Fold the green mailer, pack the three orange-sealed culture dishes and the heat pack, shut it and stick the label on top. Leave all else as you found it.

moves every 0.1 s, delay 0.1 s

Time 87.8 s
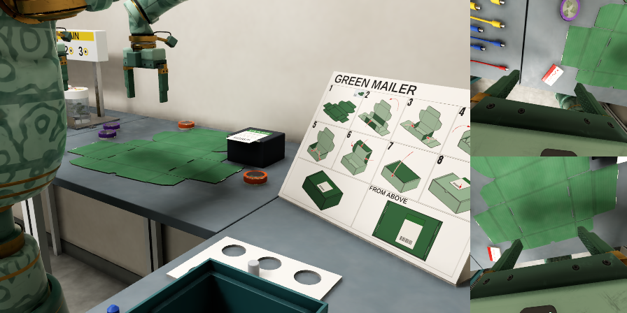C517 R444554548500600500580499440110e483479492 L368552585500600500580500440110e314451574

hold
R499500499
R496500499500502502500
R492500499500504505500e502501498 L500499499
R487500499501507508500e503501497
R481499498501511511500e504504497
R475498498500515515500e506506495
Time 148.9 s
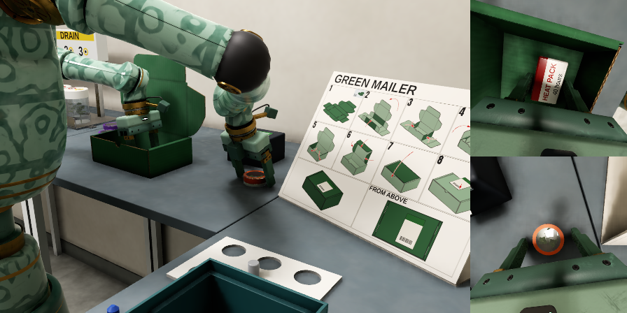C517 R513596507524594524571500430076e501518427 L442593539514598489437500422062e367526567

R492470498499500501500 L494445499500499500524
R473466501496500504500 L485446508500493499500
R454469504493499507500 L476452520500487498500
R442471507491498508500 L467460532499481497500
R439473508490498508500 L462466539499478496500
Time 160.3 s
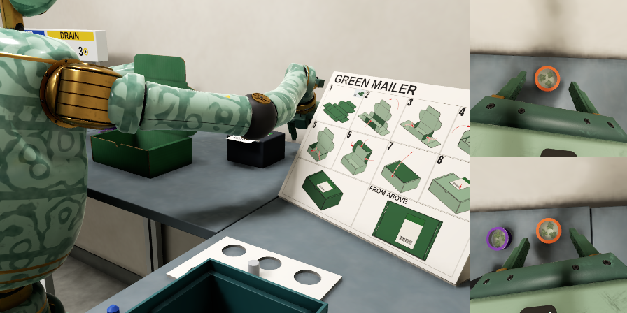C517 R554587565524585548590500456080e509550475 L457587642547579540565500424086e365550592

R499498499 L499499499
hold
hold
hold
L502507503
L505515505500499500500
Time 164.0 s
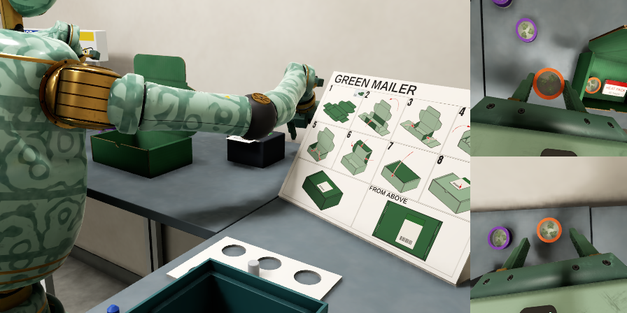C517 R554587565524585548590499456080e509550475 L397569579517597518576499434055e321528595

L555501467507498495500
L554501469507498495500e572489494
L545500473505499495500
L534500479504500496500
L518500489
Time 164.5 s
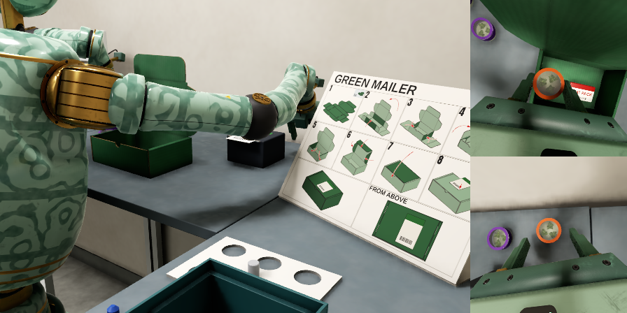C517 R554587565524585548590500456080e509550475 L424569563523592530578501437055e357521594

L506500496
hold
L500499500
L501501500
L506512505
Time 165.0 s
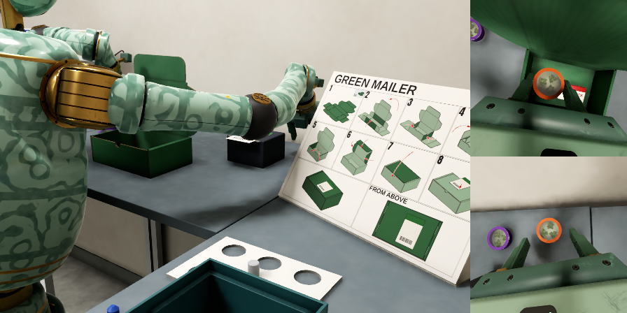C517 R554587565524585548590500456080e509550475 L429570560525591532578501437055e363520593

L511524510
L513534512e504536503
R500501501 L512538511500500499500
R501505503 L507537508
R502510505 L503532504
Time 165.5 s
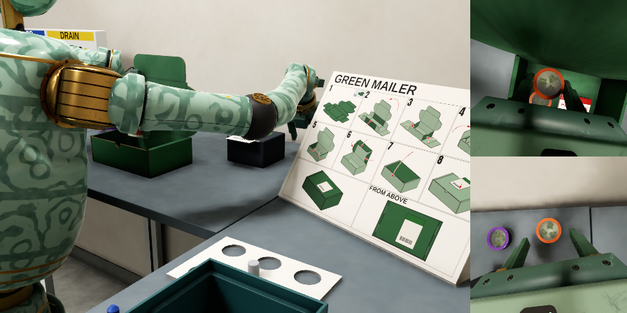C517 R554587565524585548590499456080e509550475 L434583565525591532578500437055e365533594

R503512506500500501500 L501525501
R504513506 L499517499
R503512506 L499508498
R503512505 L499503499500500500510
R502507503 L500500499500500500509
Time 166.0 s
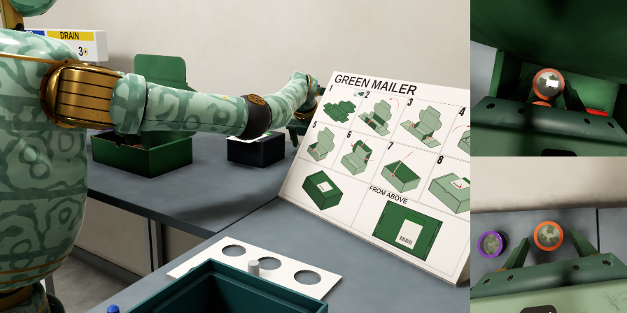C517 R556594569523585548590500456080e506552481 L435595566526591532578500437055e364542593

hold
hold
hold
hold
R500499500500500500473 L498484499
R499496500 L497467497
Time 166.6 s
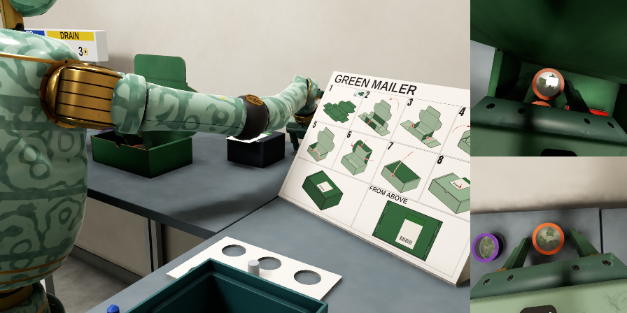C517 R557596570523585548590500456080e505552482 L435595566525591532578500437064e364542593

R498482498 L498451496
R497468495 L496445496500503500480e498462499
R494459493498500502500 L488453502500515500500e478481505
R489455493494500504497 L478468509500527500500e457505511
R474453492487501510500 L471483515499535500500e444524511
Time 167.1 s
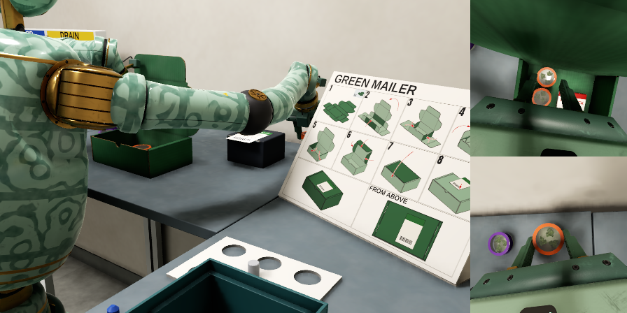C517 R556585568522585547590501456055e507548480 L432572565529591530572500430044e361527594

R460455488481502515500 L470492517499539500500e440533507
R452465478482503513500e499474505 L470497518500539500500e442532501
R448477469488503508500e512490477 L470497518500539499500e447526496
R447488461493503504500 L471496516500540499500e455520492
R445492459496502502500 L471496516500540499500
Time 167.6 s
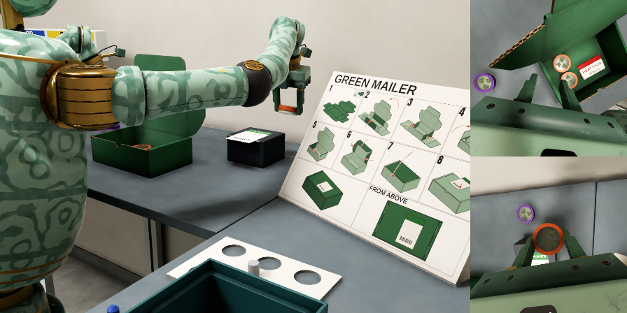C517 R535565559507597524587505451055e508535481 L416567574541591504511499401044e331541597

R444496459497502502500 L470497517500539500500
R445497459497502502500 L471497517501537500500
R445496459496503502500 L477497513501531499500
R445496458 L483498509500523500500
R445496459497502502500 L491498505500513500500
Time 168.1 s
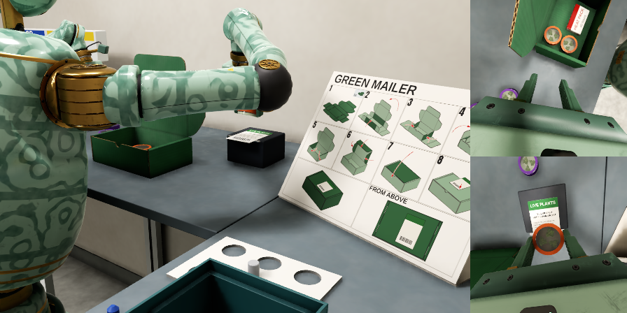C517 R506562537507598519585504447055e515532460 L402565582536590477446500416044e316545593

R445496460497503502500
R442498467498503500500e499485497 L500500500
R439501479500503499500e497486514
R441506503503503497500e493487538
R446510526506503494500e486487559
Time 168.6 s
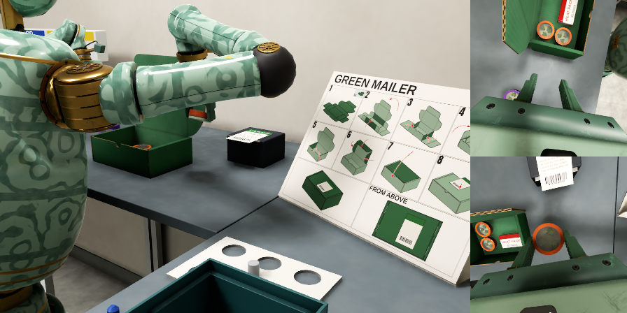C517 R477561520509598517582502442055e515524455 L399565583533590473437500422044e316545593

R452514543508503493500e479493569
R458515549509503493500e473498567
R467513543509502494500
R475509532507501495500
R486505518504501498500
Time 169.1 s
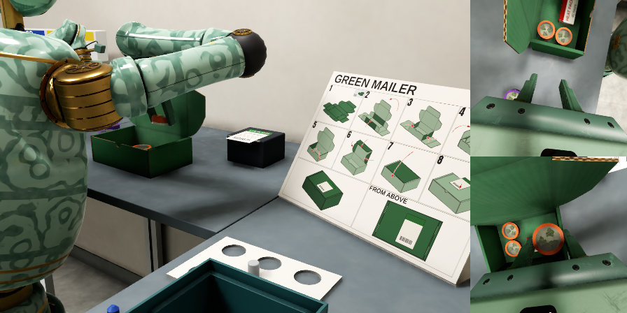C517 R454568539523593528578499438055e503520487 L399565584533591473437500422044e316545593

R494501507502500500500
hold
hold
R503513504
R507527509500499500500
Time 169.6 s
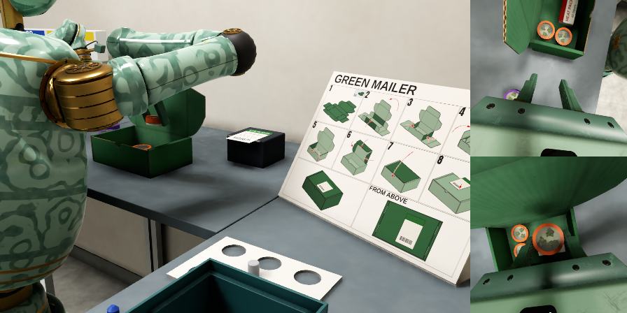C517 R450569544525592531578500438055e500520492 L399565584533591473437500422044e316545593

R509536510e505538501
R507539508501499500500
R504536505
R502530503
R501522501
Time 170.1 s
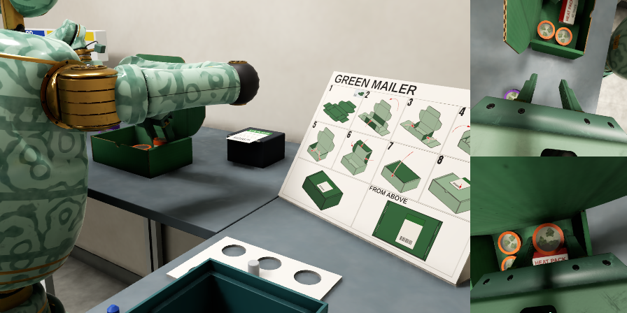C517 R454587548525591532579500439055e501537493 L399565584533591473437500422044e316545593

R500516499
R499508499
R499502499500500500509
hold
hold
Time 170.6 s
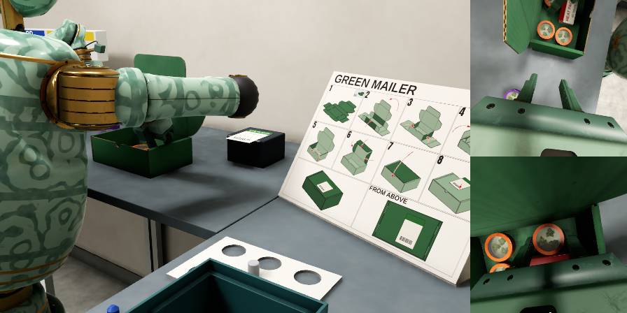C517 R454595549525591532579500439064e501543492 L399565584533591473437500422044e316545593

hold
R500497500 L499497499
R499491500e498482499 L499491499e498488498
R499484499e496467497 L499484499501500500500e497478496
R499476498e495459495 L499477498e497471495
R499473498500500500500e495459495 L499473498e498470496
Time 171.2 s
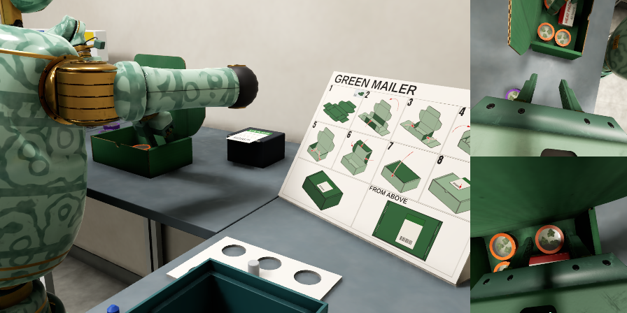C517 R454591549525591532579500439064e500535492 L399561584533591473437500422044e315540592

R500476500e495465495 L500475500e499473496
R500478500e495470495 L500478500e499476496
R500480499e495474495 L500481499e499479495
R500479499e495474495 L500480499e499478495
R500479500e495473495 L500479500e499477495
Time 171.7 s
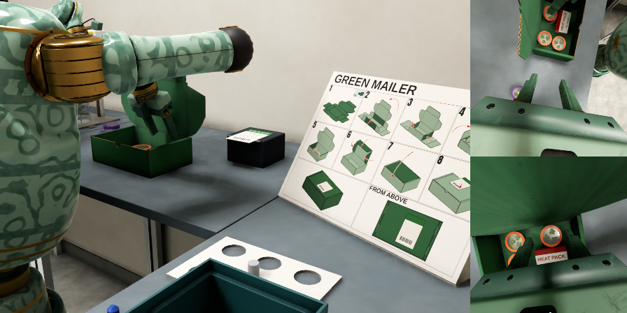C517 R454578548525591532579500439064e498517489 L399548583533591474437500422044e315526590

R500479500e495472495 L500478500e499476496
R500481500e495475496 L500481500e499478496
R500482500e495476496 L500482500e499479496
R500485500e495478497 L500485501e499480496
R499492499e496484498 L500491500e499486497
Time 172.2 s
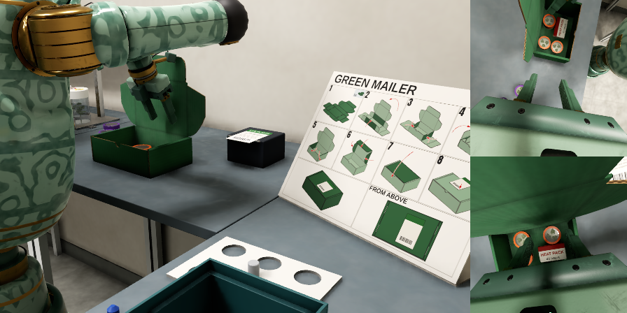C517 R454568549525591532579500439064e495503487 L399538583533591474437500422044e314514587

R500498499e498493499 L500498500e500495499
R500500500
hold
hold
hold
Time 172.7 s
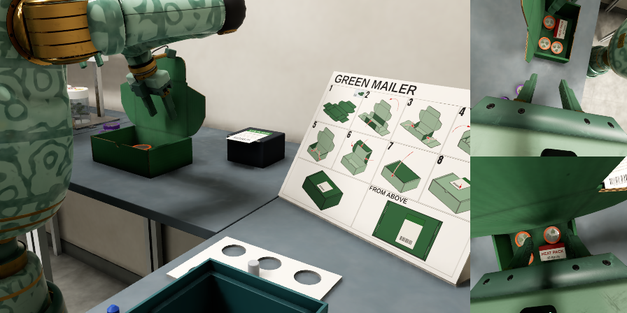C517 R454566549525591532579500439064e494499486 L399536584533591473437500422044e314511587

R508497493500492500480 L503500500
R518495485500482500500 L507503501499500500500
R527494477500474501500 L511504501499500501500
R532493473500469501500 L512505502
R534492471501466500500 L513506504
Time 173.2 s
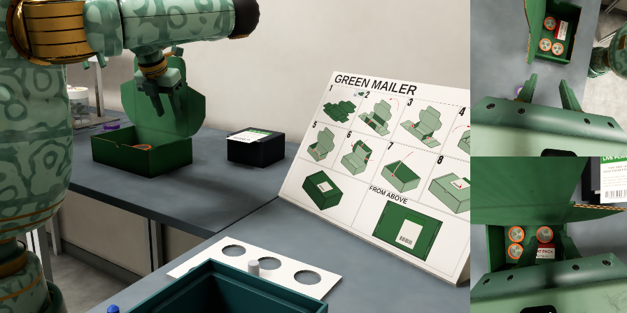C517 R460564543516592537591501458044e502501473 L402537584532591473437499422044e317511587

R533492471501465500500 L515508505
R532492474500465500500 L517508505500500500500
R530490479500465500500 L518509505
R524486490500464500500 L517509505499500500500
R517481502500464500500 L515507505
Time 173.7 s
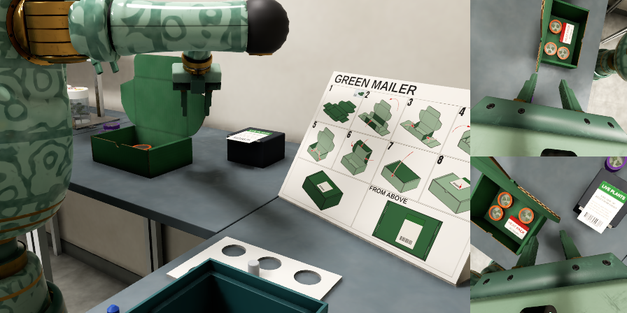C517 R478560529489591540598502520044e510506441 L410542587532591472437498423044e325514589

R509476516500465500500 L512506505
R503473524500467500500 L510505503500499501500
R500476523501472500500 L508504502
R499482517501480500500 L506503502
R499490509500490500500 L503501500
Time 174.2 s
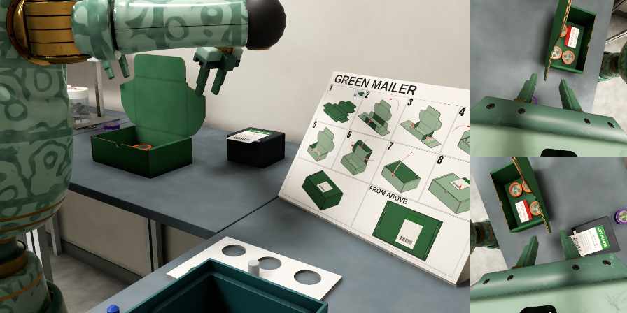C517 R483548537468591527568503573044e509503450 L417545589531591471437497422044e332515589

R499496503500497500500
hold
R500500499
hold
hold
R500500499
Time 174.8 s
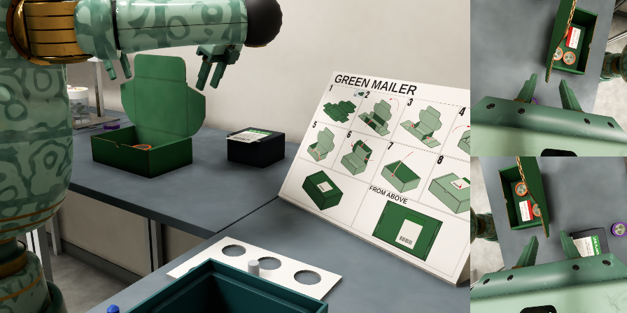C517 R483546539465591524562503579044e508503455 L418546589531591472437497422044e333515589

R500501499
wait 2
R500499500
hold
R496504501 L502505498
R488514502500499500500 L505516496500500499500
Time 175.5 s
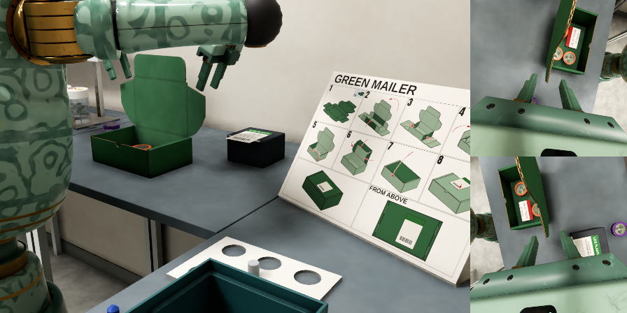C517 R483546539465591524562503579044e508503454 L418546589531591472437497422044e333515589

R484521504 L506522494
R487522505 L506522494
R491515502500505499500 L504515493500496500500
R493507497500513499500 L500506492501487500500
R493500494500523499464e503492485 L496500491501477500463
